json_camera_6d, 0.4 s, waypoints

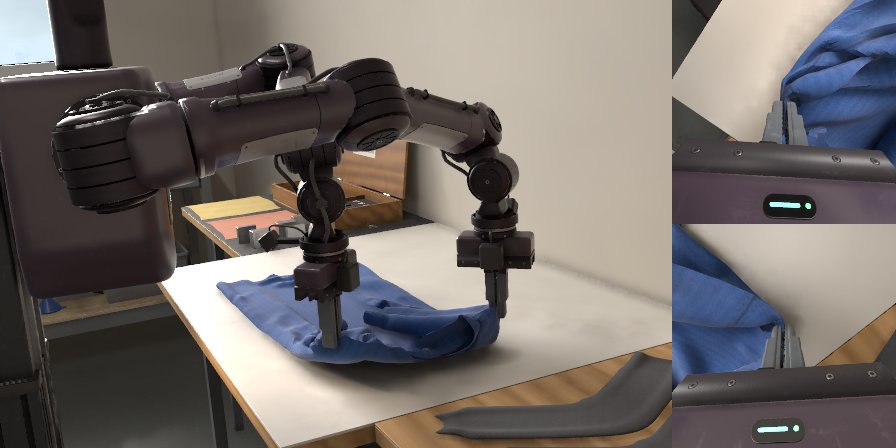R 251 132 1204, 8 97 22, 93 1 -37, 2. L -6 165 1129, 7 97 23, 45 -23 86, 4. Base. Camera 1307, -8 -97 -22
{"right": {"position": [0.251, 0.132, 1.204], "rotation": [0.363, -0.237, 0.901, 0.928, 0.012, -0.371], "gripper": 0.002}, "left": {"position": [-0.006, 0.165, 1.129], "rotation": [-0.890, -0.040, 0.454, 0.450, -0.234, 0.862], "gripper": 0.004}, "base": [0.000, 0.000, 0.000]}

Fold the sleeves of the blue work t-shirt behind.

{"right": {"position": [0.262, 0.134, 1.195], "rotation": [0.497, -0.232, 0.836, 0.865, 0.049, -0.500], "gripper": 0.000}, "left": {"position": [-0.012, 0.174, 1.104], "rotation": [-0.945, -0.002, 0.327, 0.319, -0.234, 0.918], "gripper": 0.000}, "base": [0.000, 0.000, 0.001]}
